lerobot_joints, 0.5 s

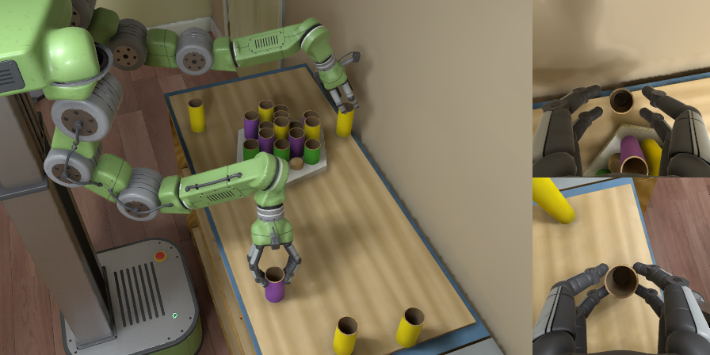R joints 24 -24 62 78 101 136 -73, 383 -455 84, -9 -46 -88, -98 20 0, 33, tips 18 -25 146, 18 24 147, -18 26 147, -18 -24 147. L joints -16 45 24 34 151 90 -111, 769 11 142, 46 -9 -88, -19 -98 0, 56, tips 19 36 146, 18 -36 146, -18 -36 147, -18 37 147. Torso joints 669. Base. Camera 146 -1099 1165, 22 64 -74, 95 -32 0
{"right_j1.pos": 23.6, "right_j2.pos": -24.2, "right_j3.pos": 61.7, "right_j4.pos": 77.8, "right_j5.pos": 100.8, "right_j6.pos": 135.5, "right_j7.pos": -73.4, "right_grip.pos": 26, "right_thumb_x.pos": 18.2, "right_thumb_y.pos": -25.1, "right_thumb_z.pos": 146.3, "right_index_x.pos": 18.4, "right_index_y.pos": 24.3, "right_index_z.pos": 146.7, "right_middle_x.pos": -18.4, "right_middle_y.pos": 26.1, "right_middle_z.pos": 146.5, "right_ring_x.pos": -18.4, "right_ring_y.pos": -24.3, "right_ring_z.pos": 147.2, "left_j1.pos": -16.0, "left_j2.pos": 44.8, "left_j3.pos": 24.5, "left_j4.pos": 34.3, "left_j5.pos": 150.9, "left_j6.pos": 89.9, "left_j7.pos": -111.4, "left_grip.pos": 45, "left_thumb_x.pos": 18.9, "left_thumb_y.pos": 36.3, "left_thumb_z.pos": 146.1, "left_index_x.pos": 18.4, "left_index_y.pos": -36.1, "left_index_z.pos": 146.1, "left_middle_x.pos": -18.4, "left_middle_y.pos": -36.0, "left_middle_z.pos": 146.9, "left_ring_x.pos": -18.4, "left_ring_y.pos": 36.8, "left_ring_z.pos": 146.8, "t1.pos": 669.0, "forward.pos": 0.0, "left.pos": 0.0, "turn_left.pos": 0.0}

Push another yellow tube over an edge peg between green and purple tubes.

{"right_j1.pos": 16.9, "right_j2.pos": -26.6, "right_j3.pos": 68.4, "right_j4.pos": 78.0, "right_j5.pos": 100.1, "right_j6.pos": 137.9, "right_j7.pos": -84.1, "right_grip.pos": 11, "right_thumb_x.pos": 18.2, "right_thumb_y.pos": -14.9, "right_thumb_z.pos": 144.2, "right_index_x.pos": 18.4, "right_index_y.pos": 11.4, "right_index_z.pos": 143.4, "right_middle_x.pos": -18.4, "right_middle_y.pos": 13.3, "right_middle_z.pos": 143.7, "right_ring_x.pos": -18.4, "right_ring_y.pos": -14.0, "right_ring_z.pos": 143.4, "left_j1.pos": -16.1, "left_j2.pos": 44.8, "left_j3.pos": 24.5, "left_j4.pos": 34.2, "left_j5.pos": 150.9, "left_j6.pos": 89.9, "left_j7.pos": -111.3, "left_grip.pos": 45, "left_thumb_x.pos": 18.9, "left_thumb_y.pos": 36.5, "left_thumb_z.pos": 146.1, "left_index_x.pos": 18.4, "left_index_y.pos": -36.5, "left_index_z.pos": 146.1, "left_middle_x.pos": -18.4, "left_middle_y.pos": -36.0, "left_middle_z.pos": 147.0, "left_ring_x.pos": -18.4, "left_ring_y.pos": 36.7, "left_ring_z.pos": 146.9, "t1.pos": 669.0, "forward.pos": 0.2, "left.pos": -0.1, "turn_left.pos": 0.0}
